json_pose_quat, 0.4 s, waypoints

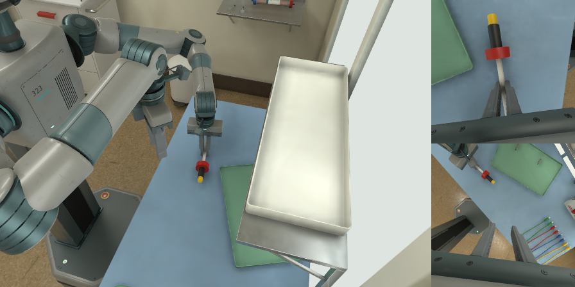R 501 -107 1240, -1 0 -100, 69 -73 -1, 40. L 529 204 869, 1 -4 -100, -99 -17 0, 11. Base. Camera 770 -570 1845, -16 64 -75, 96 27 2
{"right": {"position": [0.501, -0.107, 1.240], "rotation": [0.003, -0.929, -0.370, 0.006], "gripper": 0.040}, "left": {"position": [0.529, 0.204, 0.869], "rotation": [0.014, 0.765, -0.644, 0.017], "gripper": 0.011}, "base": [0.000, 0.000, 0.000]}

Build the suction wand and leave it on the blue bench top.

{"right": {"rotation": [0.003, -0.929, -0.370, 0.002]}, "left": {"position": [0.528, 0.204, 0.860], "rotation": [0.013, 0.764, -0.645, 0.016], "gripper": 0.000}, "base": [-0.001, 0.000, 0.000]}
